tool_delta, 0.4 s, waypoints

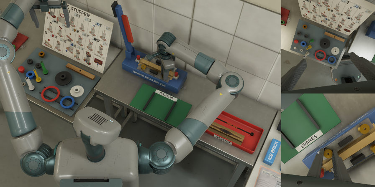R 94 1545 1084, 0 100 0, -28 0 96, 24. L -416 1255 1167, 0 100 0, 100 0 1, 128. Base. Camera 2447, -1 85 53, 100 2 0

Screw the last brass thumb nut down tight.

R500500499500500454515 L500500500500500500500 B500500500
